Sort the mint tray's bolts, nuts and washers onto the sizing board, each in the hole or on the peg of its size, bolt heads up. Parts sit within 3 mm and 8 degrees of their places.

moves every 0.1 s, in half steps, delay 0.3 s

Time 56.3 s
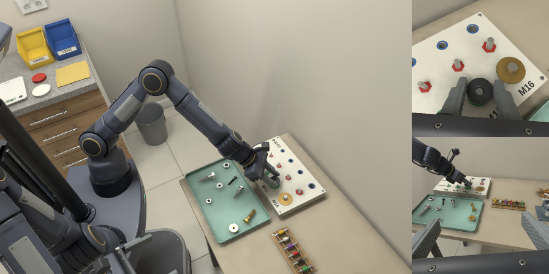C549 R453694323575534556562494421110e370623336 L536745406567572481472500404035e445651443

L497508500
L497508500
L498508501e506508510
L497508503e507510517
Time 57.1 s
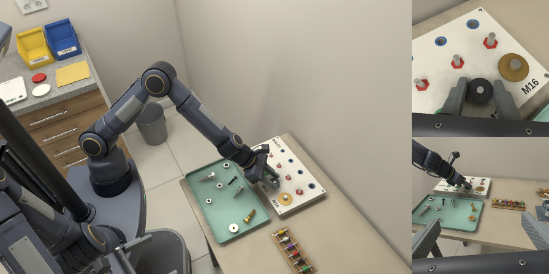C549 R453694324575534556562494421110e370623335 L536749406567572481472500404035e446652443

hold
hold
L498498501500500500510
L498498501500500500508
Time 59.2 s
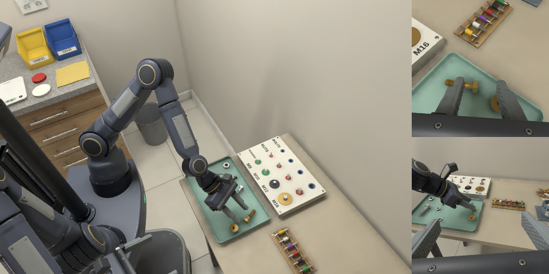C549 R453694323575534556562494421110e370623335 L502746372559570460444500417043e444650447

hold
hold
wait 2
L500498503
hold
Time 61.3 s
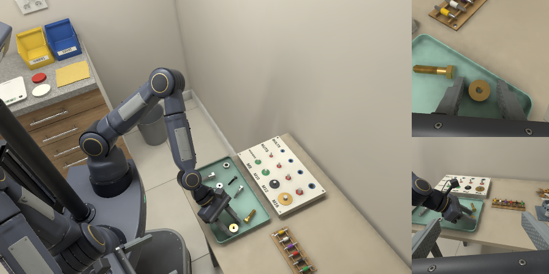C549 R453695323575534556562494421110e370623335 L497755367558570458441500419042e451659446

hold
L500488506
L503466513499498498500
L516456531500494500500
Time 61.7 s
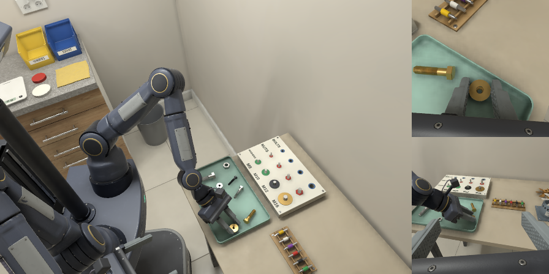C549 R453695323575534556562494421110e370623335 L497755367557570458441500419029e451659446

L535462557500488500500
L548474578500482500500
L552482590500478500500
L551486588500478500500
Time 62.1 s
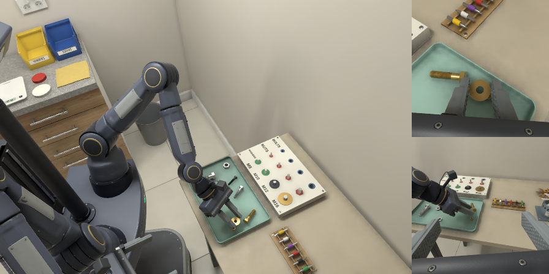C549 R453694323575534556562494421110e370623335 L499749370559570459443500418029e447654447

L553488587502476499500e483488515
L551490588500476500500e487488509
L553488587500476500500
L553490587500478500500
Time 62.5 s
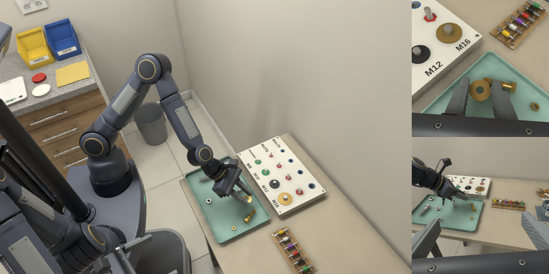C549 R453695324575534556562494421110e370623335 L512745391564570470458500409029e442649454

L551494585502480499500
L542500575502484499500
L529512554500490500500
L518516532500494500500
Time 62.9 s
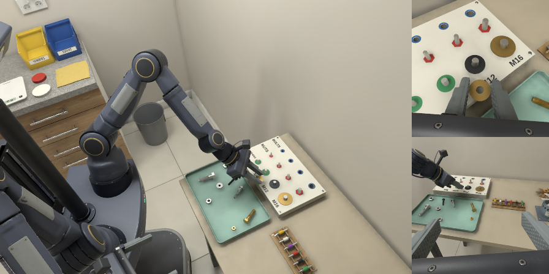C549 R453695324575534556562494421110e370623335 L524743410569570481474500403029e439647455

L506508513
L500500503
hold
hold
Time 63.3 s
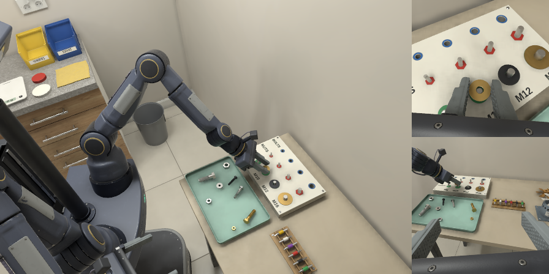C549 R453694324575534556562494421110e370623335 L530746420570570486481500402029e441649457

hold
hold
L497498497
hold
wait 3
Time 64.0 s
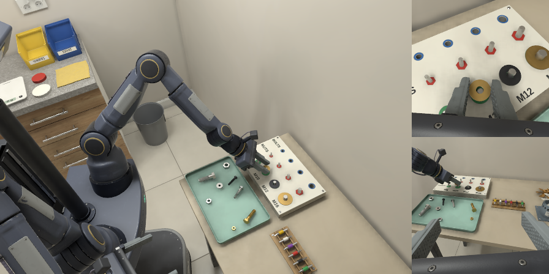C549 R453694324575534556562494421110e370623335 L530746420570570486480500402029e441650457

L497500500
L497504500
L497506500
L498508501
L498508501
L497508500
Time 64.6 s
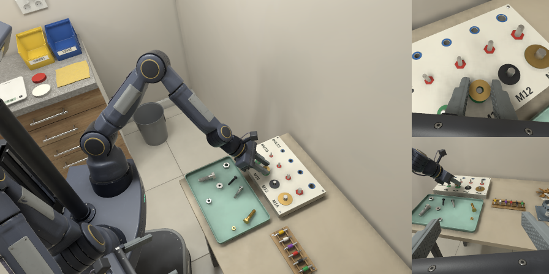C549 R453694324575534556562494421110e370623335 L530746419570570486480500402029e441650457

L497508500
L497508500
L499508498
L499506498
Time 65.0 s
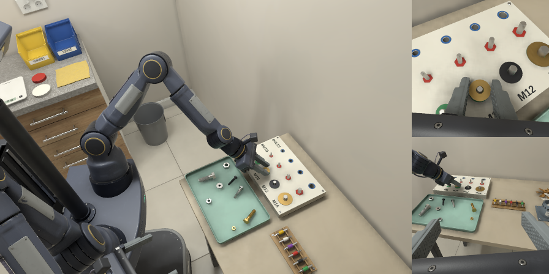C549 R453694324575534556562494421110e370623335 L530748419570570486481500402029e442652459

hold
hold
hold
L497498500500500500510
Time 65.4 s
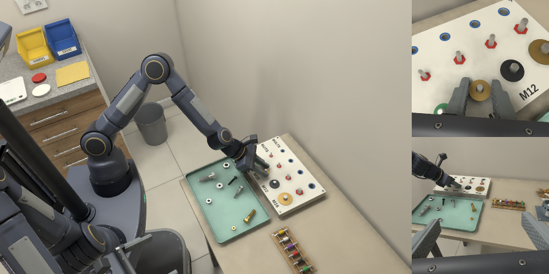C549 R453694324575534556562494421110e370623335 L530750419570570486481500402029e443654460

L497498500500500500508
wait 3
L498498501
L493486501
L482462497500502500500
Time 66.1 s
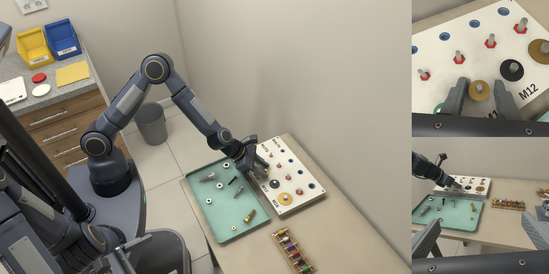C549 R453694324575534556562494421110e370623335 L529750419570570486480500402037e443654460

L455456489500504500500
L420474482500506500500
L396496479500508503500
L391504476500510503500
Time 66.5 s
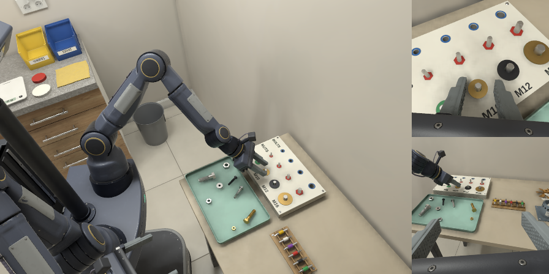C549 R453694324575534556562494421110e370623335 L527745419570570485480500402037e441650459

L390506475500512503500
L391508476500512503500
L402514477503510503500
L427522484
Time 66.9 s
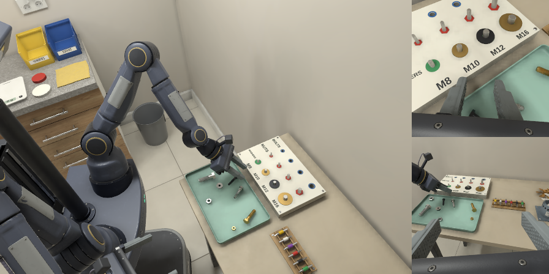C549 R453694324575534556562494421110e370623335 L508744415568571482474500403037e432645465

L457522490498502501500
L480510496
hold
hold
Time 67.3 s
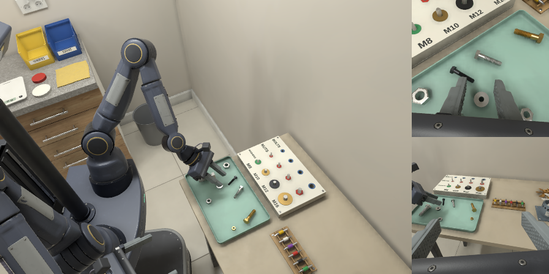C549 R453694324575534556562494421110e370623335 L488747410566572478468501405037e429645469

hold
L500514500
L502526499
L502530499
L500524500
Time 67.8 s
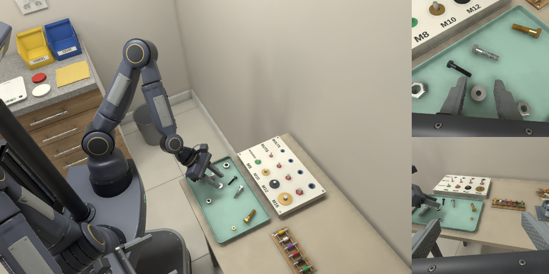C549 R453694324575534556562494421110e370623335 L486748410565572477468500405037e430646470

L497514500
hold
hold
hold
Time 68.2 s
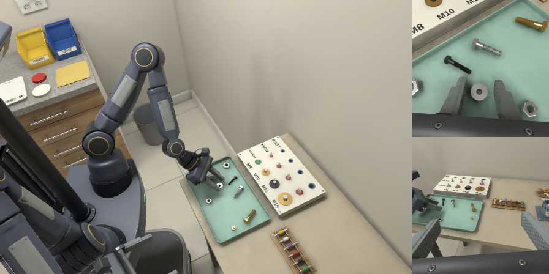C549 R453694324575534556562494421110e370623335 L486754410565572477468499405037e435652471

L498500501500500500463
hold
hold
L499498498
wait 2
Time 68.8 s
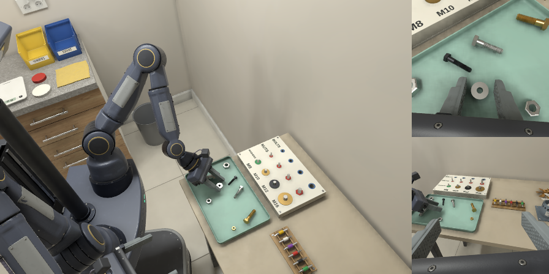C549 R453694324575534556562494421110e370623335 L486755410565572477468499405037e436653472

L503484503
L511460509
L533450522502496499500
L563462538500488500500
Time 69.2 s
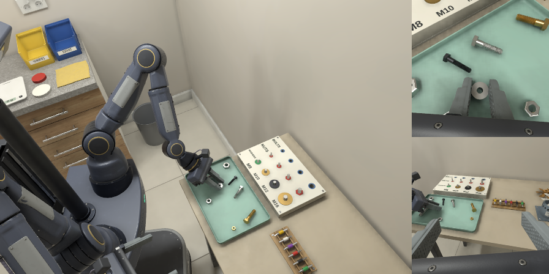C549 R453694324575534556562494421110e370623335 L486755410565572477468499405022e436653472

L587472551500484500500
L597478559500482500500
L594482558500482500500
L593486557502484499500e519496462
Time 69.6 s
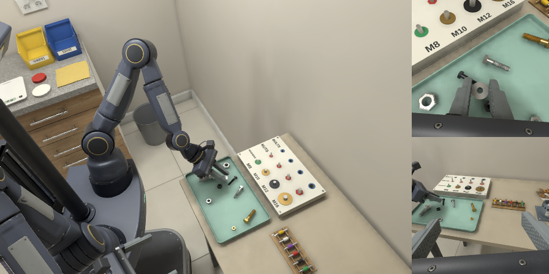C549 R453694324575534556562494421110e370623335 L494747414566572480471500404022e429645470

L581494549502486499500e525504465
L557508535500490500500
L533514522
L514508509
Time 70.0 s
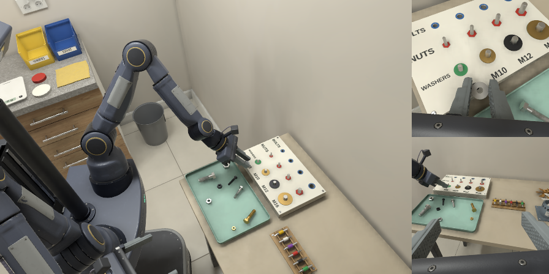C549 R453694324575534556562494421110e370623335 L513744425568573488483499402022e431644463

L500500503
hold
L497498500
hold
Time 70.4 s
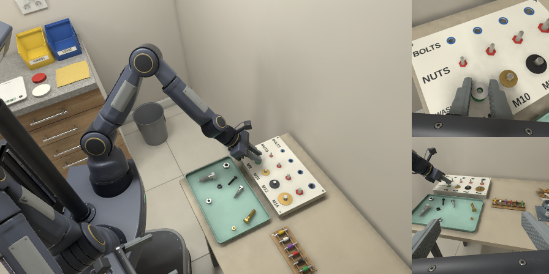C549 R453694324575534556562494421110e370623335 L524746432568573492488500401022e436646461

L499500498
L497504500
L497506500
L497508500
L497508500
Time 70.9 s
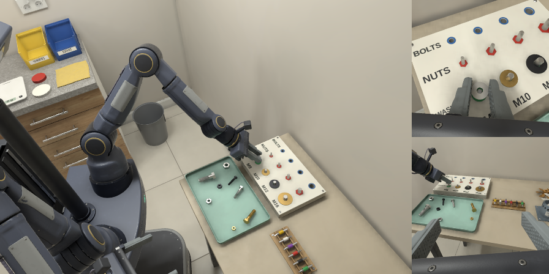C549 R453694324575534556562494421110e370623335 L524746432568573492488500401022e436646461

L497508500
L499508498
L497510500
L497508500
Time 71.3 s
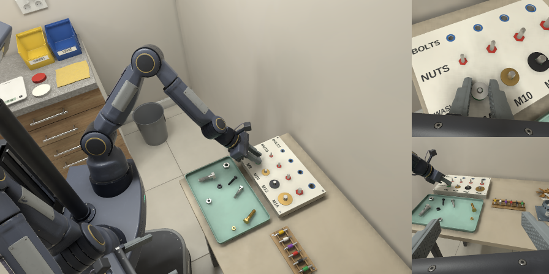C549 R453694324575534556562494421110e370623335 L524748432568573492488500401022e436648463

L497506500
hold
hold
hold
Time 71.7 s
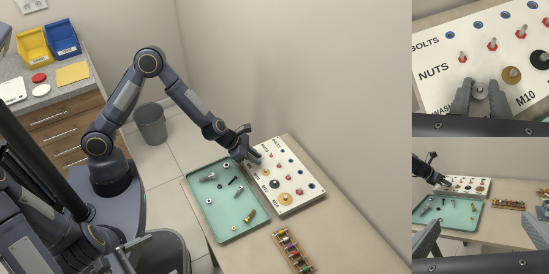C549 R453694324575534556562494421110e370623335 L524750432568573492488500401022e438650464

L497498500500500500514
hold
hold
hold
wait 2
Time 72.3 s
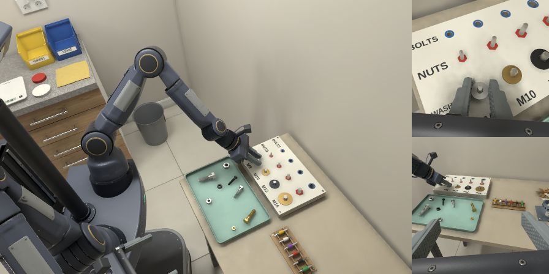C549 R453694324575534556562494421110e370623335 L524750432568573492488500401022e438650464

L494486500
L484462500500498500500
L459460502500492500500
L422478502502486499500
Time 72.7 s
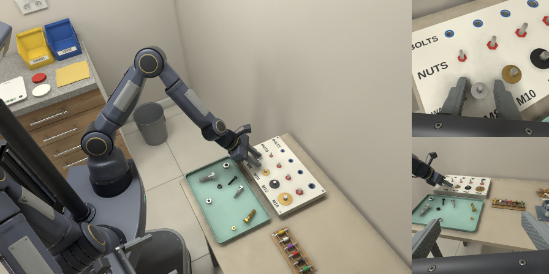C549 R453694324575534556562494421110e370623335 L524750432568573492488500401036e438650464

L399500504502482499500
L393508506499480498500
L408516504500482500500
L430524503500488500500
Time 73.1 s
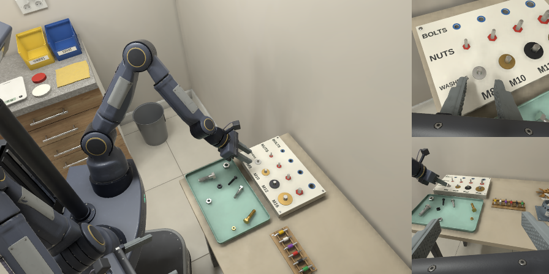C549 R453695323575534556562494421110e370623335 L515744432569573496494500400036e431644465

L460522500500494500500
L483512499
hold
hold
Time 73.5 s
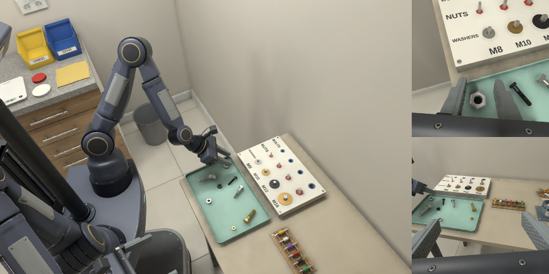C549 R453694324575534556562494421110e370623335 L495748433569572504506500400036e426643469

L498498501
hold
hold
L498498501
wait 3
L497514500500500500497
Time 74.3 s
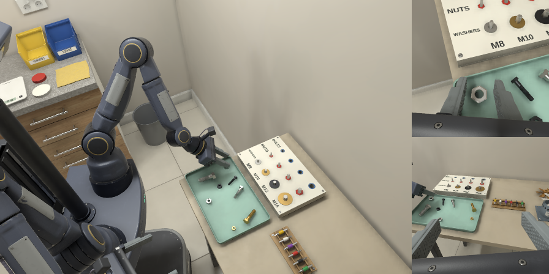C549 R453694324575534556562494421110e370623335 L494749433569572505507500400036e427644469

L497530500
L499534498
L499530498
L497518500
hold
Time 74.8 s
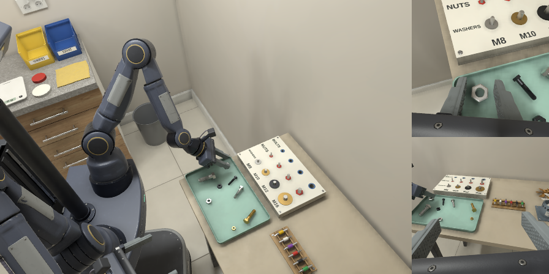C549 R453694324575534556562494421110e370623335 L493752433569572505507500400036e430646470

hold
hold
hold
hold
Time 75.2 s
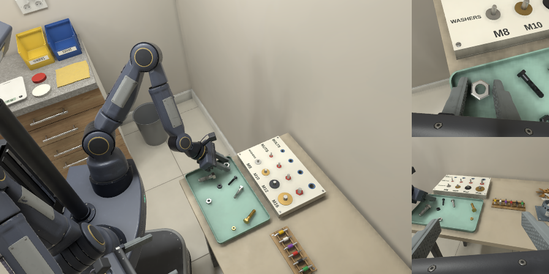C549 R453694324575534556562494421110e370623335 L493756433569572505507500400033e433650471

L499498498500500500467
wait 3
L498500501
hold
L504484502
L513458502500502500500
